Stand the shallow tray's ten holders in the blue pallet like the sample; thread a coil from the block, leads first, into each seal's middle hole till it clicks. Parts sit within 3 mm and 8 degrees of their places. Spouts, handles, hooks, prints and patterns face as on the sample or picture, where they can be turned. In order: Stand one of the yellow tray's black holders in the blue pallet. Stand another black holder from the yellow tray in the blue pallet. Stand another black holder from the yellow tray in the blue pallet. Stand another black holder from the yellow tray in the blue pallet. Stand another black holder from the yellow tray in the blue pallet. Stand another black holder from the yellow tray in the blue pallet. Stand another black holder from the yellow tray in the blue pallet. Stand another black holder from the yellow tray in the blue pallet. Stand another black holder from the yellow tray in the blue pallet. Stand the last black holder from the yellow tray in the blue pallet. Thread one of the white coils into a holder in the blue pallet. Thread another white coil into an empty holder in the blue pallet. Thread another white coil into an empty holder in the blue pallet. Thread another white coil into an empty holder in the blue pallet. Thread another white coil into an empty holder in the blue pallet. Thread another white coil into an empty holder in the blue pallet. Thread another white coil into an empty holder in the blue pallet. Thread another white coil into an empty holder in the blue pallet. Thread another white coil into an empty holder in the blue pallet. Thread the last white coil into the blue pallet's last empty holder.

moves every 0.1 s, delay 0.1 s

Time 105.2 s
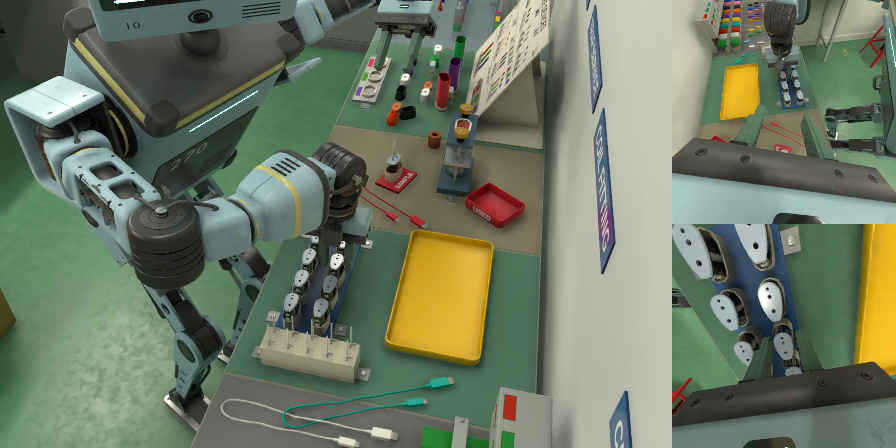C542 R501720462499600498598501478033e445657411 L526658530471561426415520549050e524660636

R500486500
R500472500500500500481e499483501 Le500501500
R499460501e498476502 Le499501500
R499454500e496475502
R496459494
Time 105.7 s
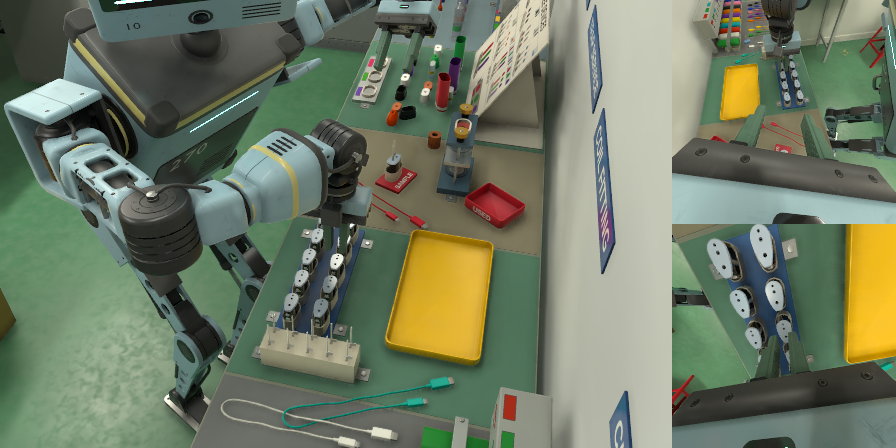C542 R501704462499600498598500478014e443648411 L526658530471561426415520549050e524660636

R492470486501499500500
R484483472
R477493460
R473498454e459502476
R473500454e457503478
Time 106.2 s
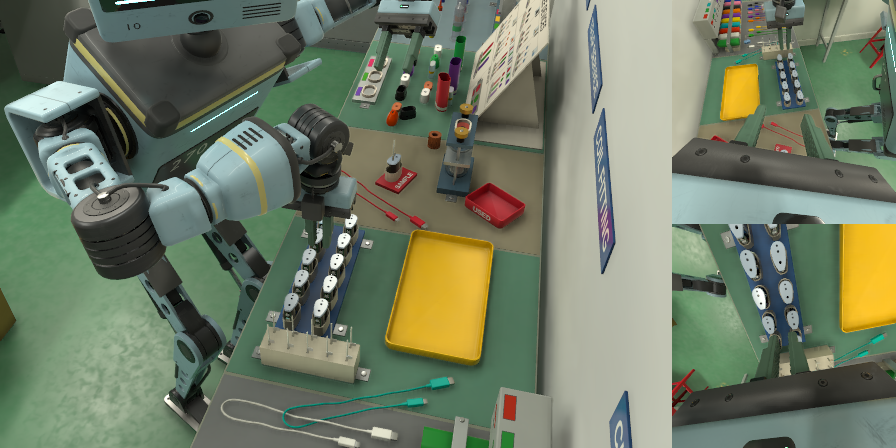C542 R491695445499600499598501479014e428646402 L526658530471561426415520550050e525660636

R473500454500500500500e457505481
R474502455e458507484
R478507463500500500500e464508488
R484511472
R491511484500500500500
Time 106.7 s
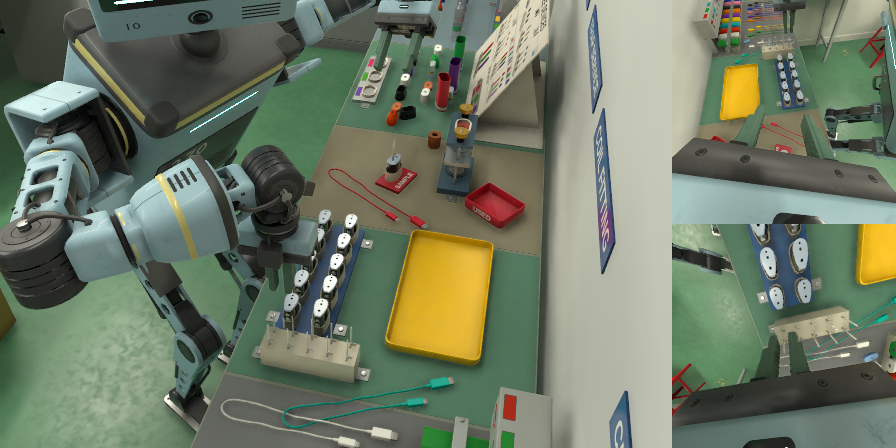C542 R479697424500600499598500479014e408650394 L526657530471561426415520549050e524660636

R497511494
R500508499
R500505500
hold
hold
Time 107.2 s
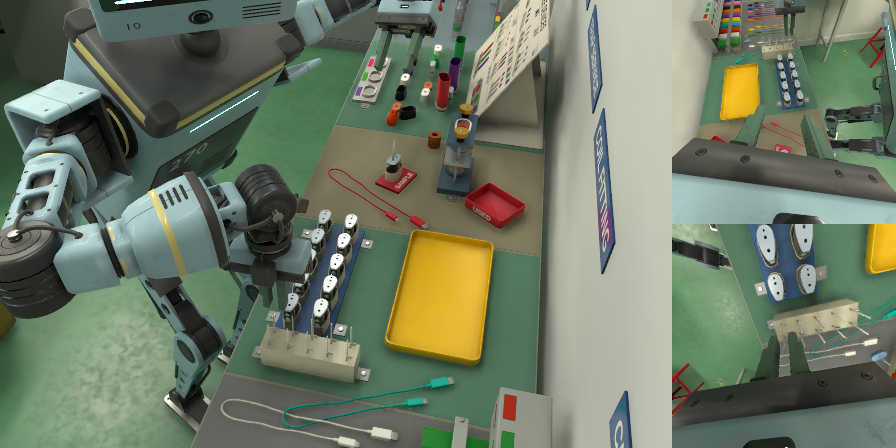C542 R478701422500600499598500479014e406652394 L526657530471561426415520549050e525660636

hold
R498508502
R496516504
R497520502500501500500
R499520500
R500517500
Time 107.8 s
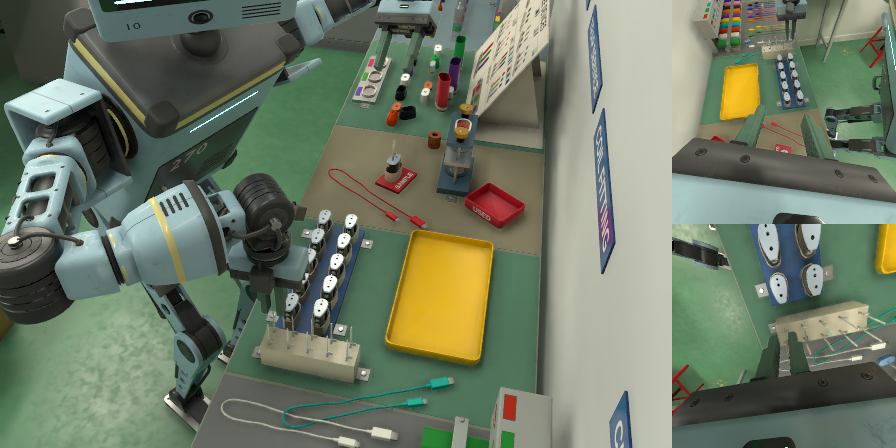C542 R477709423500600499598500478014e405656393 L526657530471561426415520550050e524660636

R500512500
R500509500
R500507500500500500486
hold
hold
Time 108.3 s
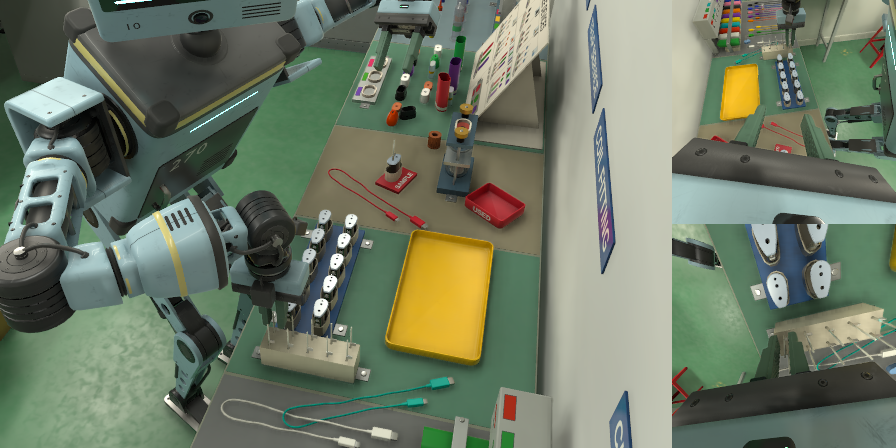C542 R477714423500600499598500478002e405658393 L526657530471561426415520550050e524660636

hold
R500498500
R500492500e501492501
R500483500
R500471500
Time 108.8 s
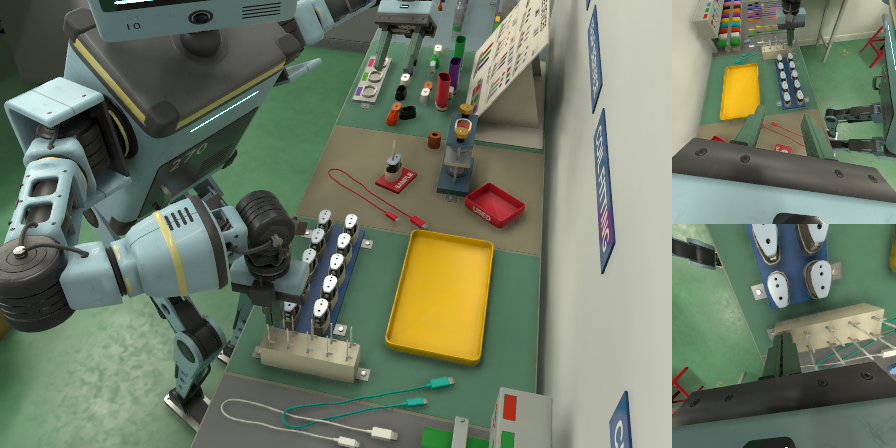C542 R477710423500600499598500478001e405655393 L526657530471561426415520549050e524660636

R501463502500501500500
R504465509500508500500
R509475519500515500500
R514488530500522501500e525487508
R519496538500527501500e531486511
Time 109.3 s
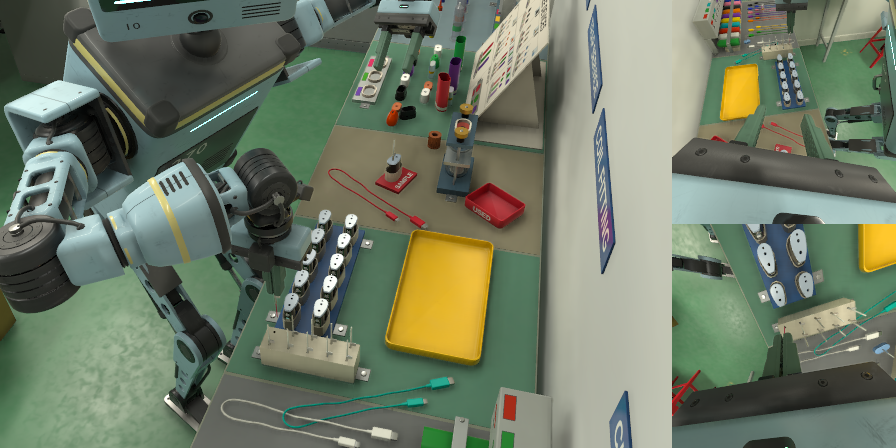C542 R480695429500600499593500463001e412647396 L526657530471561426415520549050e524660636

R521499541501529500500
R521500542501530500500
R520500542500530500500
R520500542500530500500e535489521
R521500542501530500500e533488523
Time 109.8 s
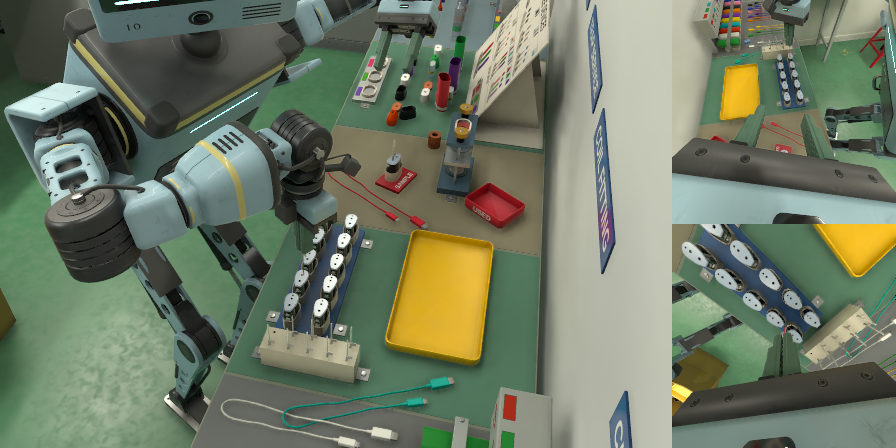C542 R490695452499600499559500419001e432642405 L526657530471561426415520550050e525660636

R521500542501529500500 L500500500
R520500542500530501500
R520499542500530500500
R520500542500529500500
R520500540500527500500e526491533
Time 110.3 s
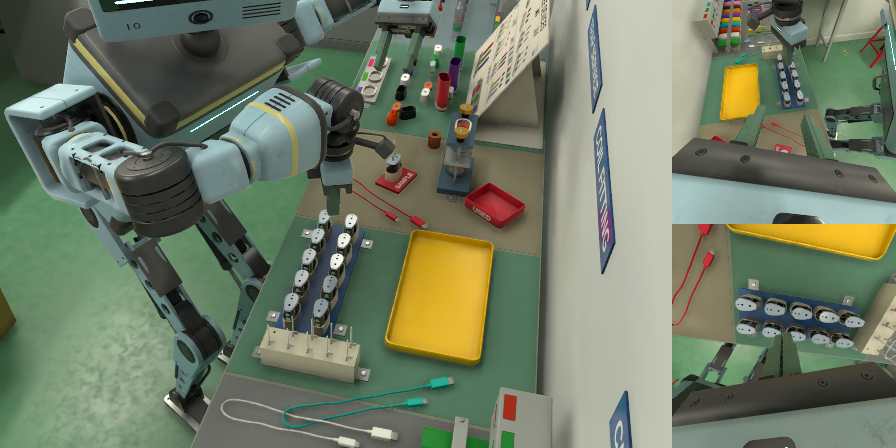C542 R502695475499600500506500400001e450637421 L526657530471561426415520550050e525660636

R517502533500521500500
R512504526501513500500
R508506516501506500500
R504506508
R502505503
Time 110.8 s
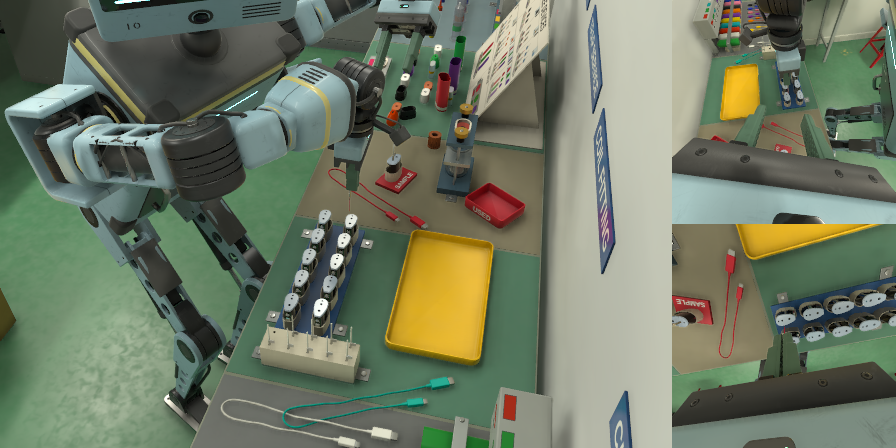C542 R509697490498600500478500402001e458637432 L526657530471561426415520550050e525660636

R501503501
hold
R500501500
hold
hold
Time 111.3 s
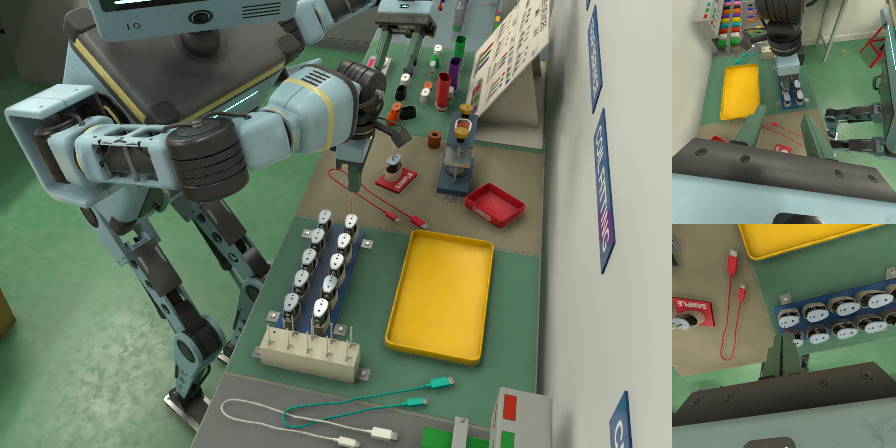C542 R509698490498600501479500402001e458637432 L526657530471561426415520549050e525660636

hold
R500502499
R500504498
R500506498
R500506499
R500505500
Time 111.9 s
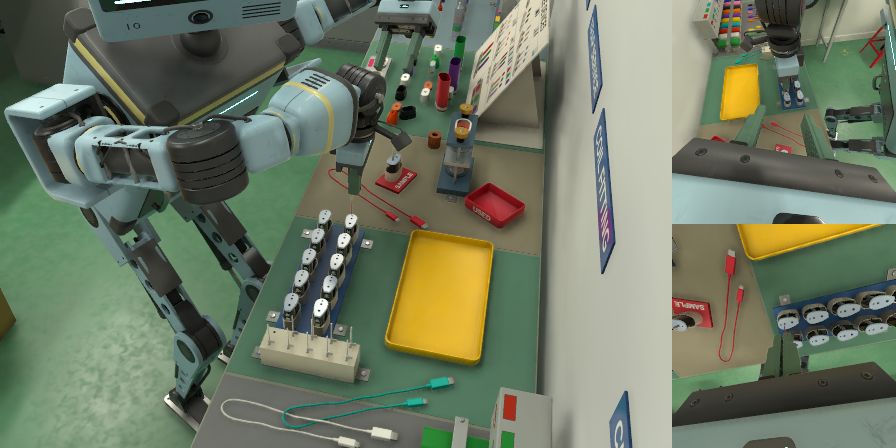C542 R509700490498600501479500402001e458639431 L526657530471561426415520549050e525660636

R501505500
R500509500
R500513500
R500515500e501503500
R500515500e501503500
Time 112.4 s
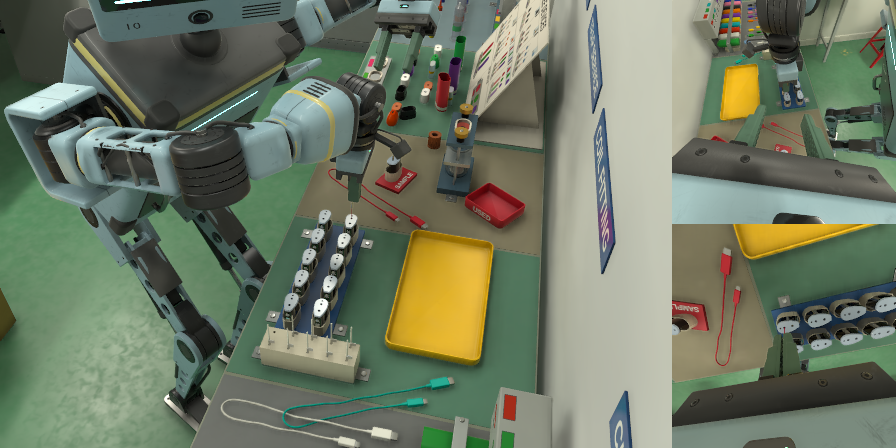C542 R509705490498600501479500402001e459641431 L526657530471561426415520549050e525660636

R499512499e501505499
R499510499
R500507499
R500504499
R500502500
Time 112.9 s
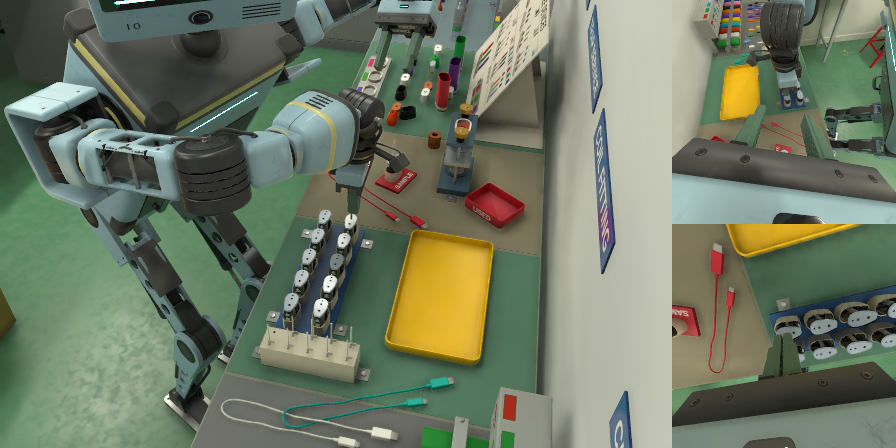C542 R509711489498600501479500402001e459643431 L526657530471561426415520549050e525660636

R500501501
hold
R501500501
hold
hold
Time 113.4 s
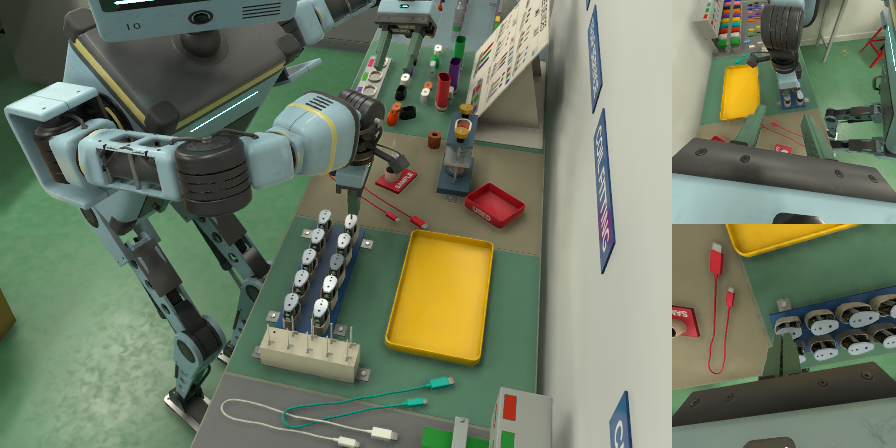C542 R509711490498600501479500402001e459643431 L526657530471561426415520549050e525660636

hold
R500503500
R500505500
R500506501
R500507500
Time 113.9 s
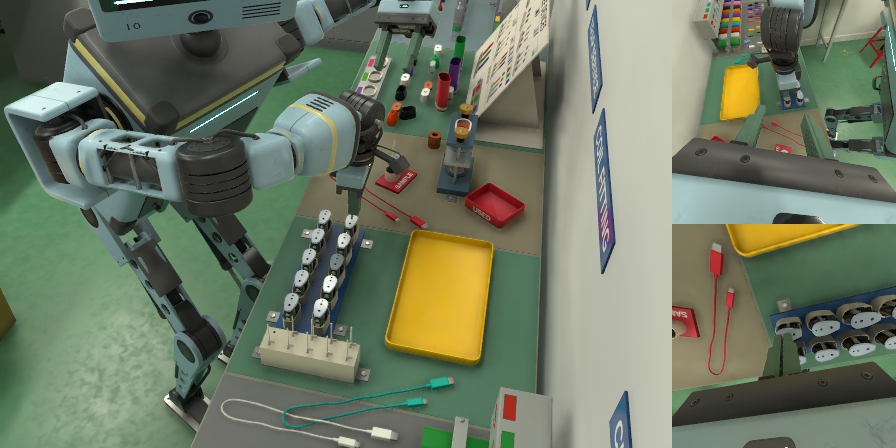C542 R509712490498600501479500402001e460644431 L526657530471561426415520550050e525660636

R500502500
R500497500500499500500
R500496500
R499497500
hold
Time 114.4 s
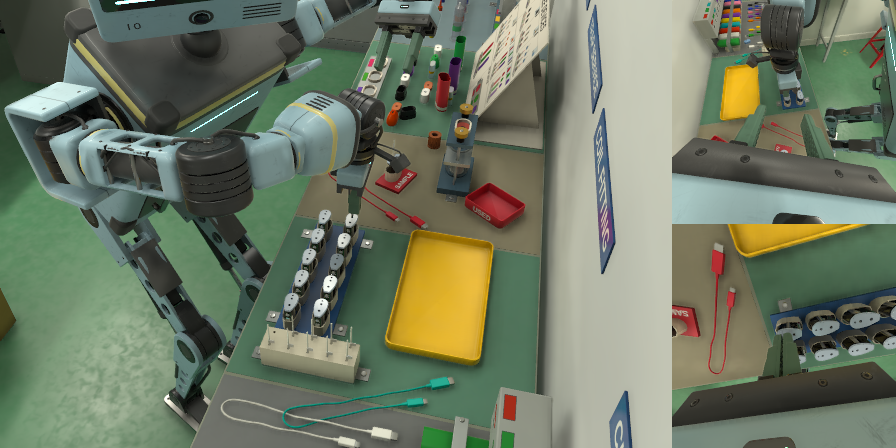C542 R509711490499600501480500402001e459643431 L526657530471561426415520549050e525660636

hold
hold
R500500500500498500500
R500501500500496500500
R500503500
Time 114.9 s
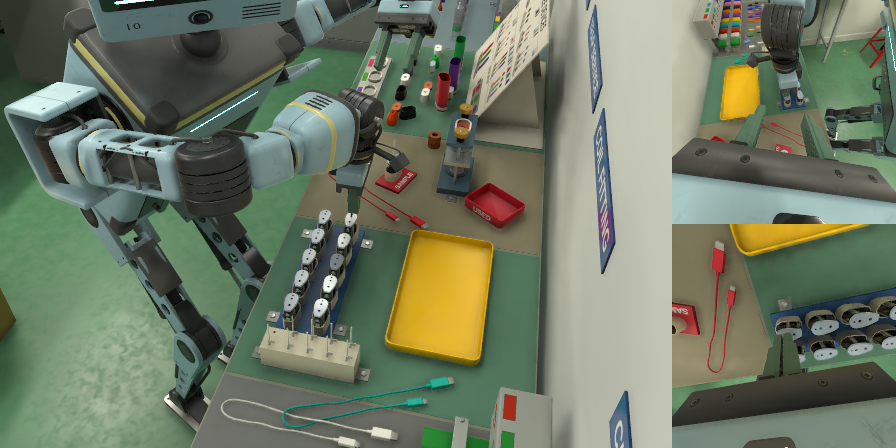C542 R509711490499600501482500402001e459644431 L526657530471561426415520549050e525660636

R500504500
R500503500
R500501500500500500513
hold
hold
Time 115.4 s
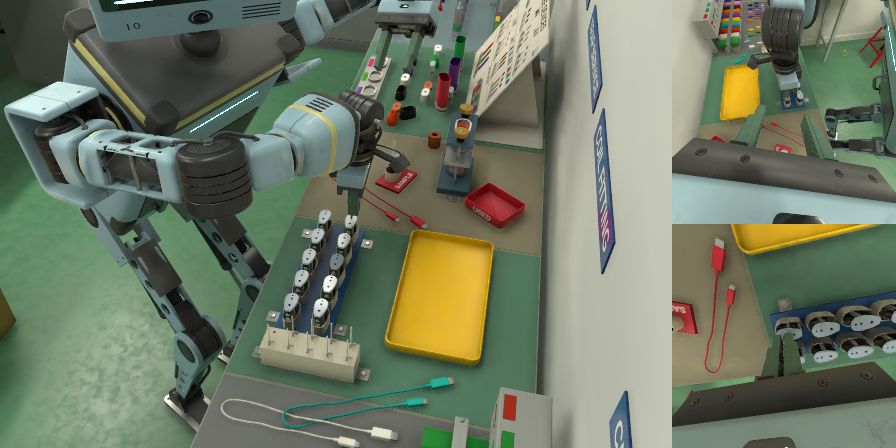C542 R509712490499600501483500401014e460644431 L526657530471561426415520549050e525660636

hold
R500498500
R500487501
R500474500500499500500
R499466497500496500500e494482500
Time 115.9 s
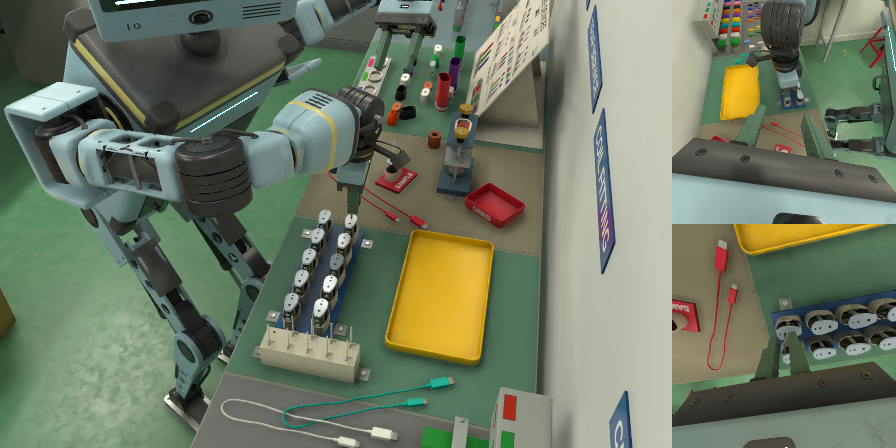C542 R509706490499600501484500401014e459642431 L526657530471561426415520549050e525660636

R496466493500491500500e491482496
R491475479500483500500e485491484
R487486463500476500500e478499472
R484495453500472499500e472505465
R482499450500470499500e468509463
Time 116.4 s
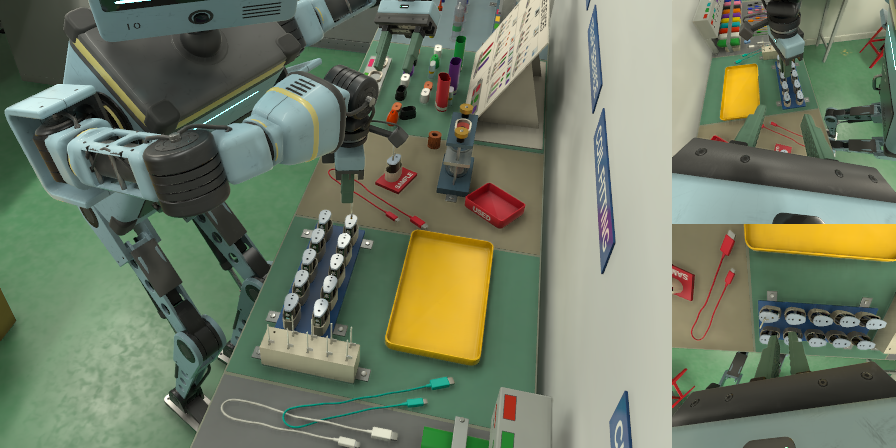C542 R504695475499600500519500402014e449638420 L526657530471561426415520549050e525660636

R481500449500470500500e468510467
R481500448499470500500e465509469
R481501449499469500500e466511473
R481501449500469500500e463510475
R482500449500469500500e464508479
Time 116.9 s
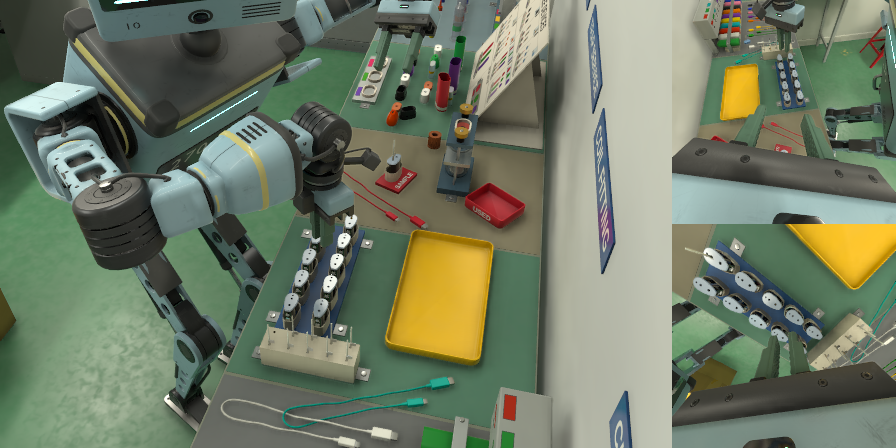C542 R493695447499600500570500428014e429644403 L526658530471561426415520549050e525660636

R482500449499469500500
R482503452499471500500
R484507456499473500500
R490517470499479500500
R495526485499486500500
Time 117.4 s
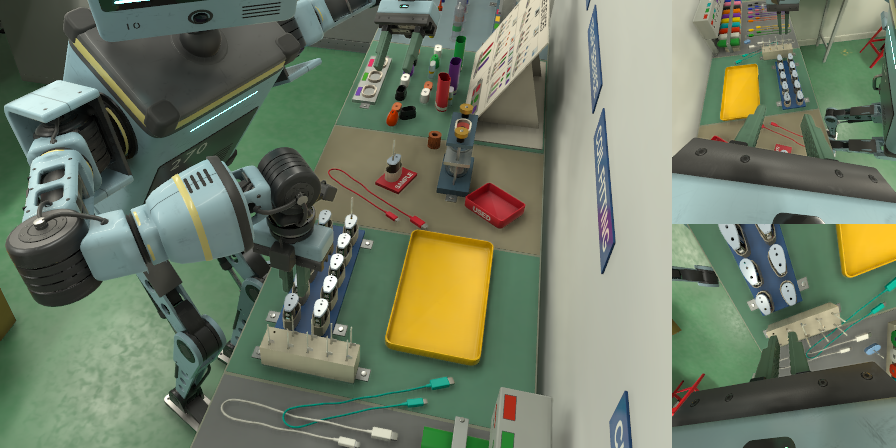C542 R485699423500600499596500472014e413650395 L526657530471561426415520549050e524660636

R498528495500492500500e496509498
R500525499e497509499
R500520500e500509499
R500516500
R501511500
